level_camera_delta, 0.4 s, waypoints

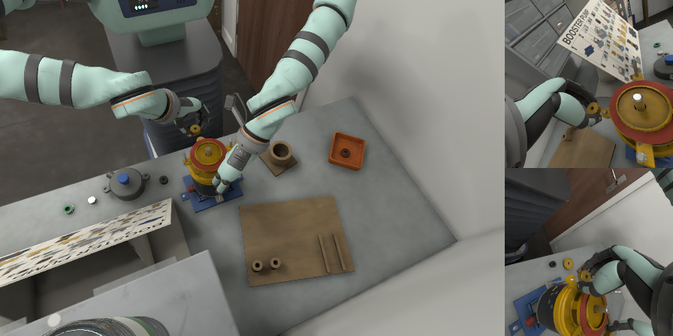R -89 557 377, 14 98 -13, 68 0 73, 17, tips 12 25 104, 20 55 105, 5 54 105. L -17 567 257, -17 98 9, 45 0 89, 17, tips 12 -24 104, 21 -53 105, 6 -54 105. Base. Camera 760, 7 89 45, 100 -8 0

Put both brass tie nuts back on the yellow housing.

R508512500500496500485t501508498i499495499m500496499 L499502499499499500485t502487496i499507498m500505498 B500500500
